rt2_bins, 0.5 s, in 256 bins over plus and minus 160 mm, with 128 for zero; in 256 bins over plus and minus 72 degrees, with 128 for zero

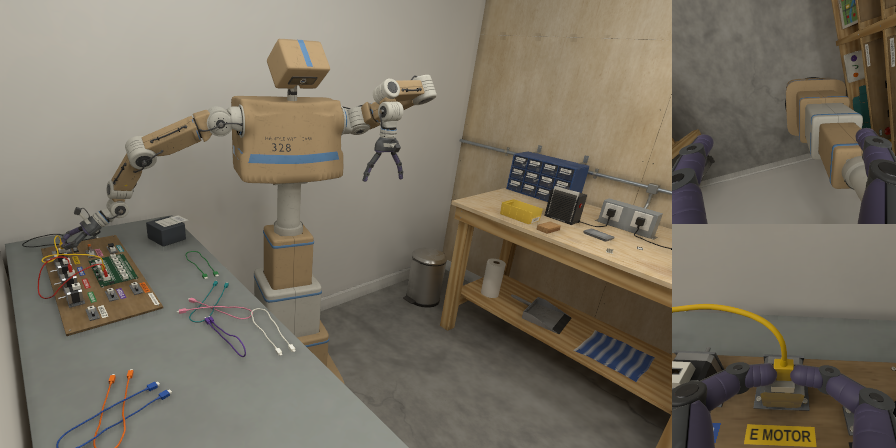R -24 -850 76, 23 -84 -49, -96 -26 0, 10, tips 0 -14 129, 0 13 130. L 314 265 376, 0 0 -100, 0 -100 0, 126, tips 0 75 146, 0 -74 147. Base. Camera 1660 -509 814, -85 37 -38, 38 92 6

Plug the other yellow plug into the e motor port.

0 127 132 133 128 128 128 205 128 111 134 128 150 138 128 126 128 128 128 128 0 128 128 128 128 128 128 128 128 128
